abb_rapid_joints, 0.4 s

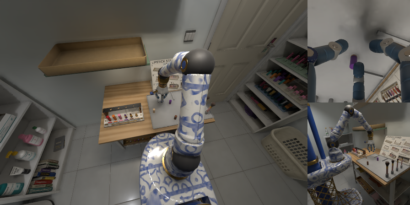R joints 17 32 17 107 -13 44 17, 509 -26 123, 0 1 -100, 98 -17 0, 36, tips 0 -26 147, 22 13 146, -23 13 146. Torso joints 506. Base. Head -11 54. Camera 12 137 771, 58 -12 -80, -20 -98 0
MoveAbsJ [17.0,31.7,17.1,106.5,-12.5,43.5,16.8], vmax, fine, tool0;
g_MoveTo 35.8;
Set_thumb [0.0,-25.9,146.8];
Set_index [22.1,13.0,146.1];
Set_middle [-22.7,13.1,146.3];
Set_torso [505.5];
Set_base [0.0,0.0,0.0];
Set_head [-11.4,53.5];

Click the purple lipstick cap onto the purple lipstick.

MoveAbsJ [24.3,38.3,14.8,100.8,-13.4,42.5,7.5], vmax, fine, tool0;
g_MoveTo 35.4;
Set_thumb [0.0,-25.6,146.4];
Set_index [21.8,12.6,146.1];
Set_middle [-21.9,12.9,146.3];
Set_base [0.0,0.1,0.0];
Set_head [-11.3,53.5];
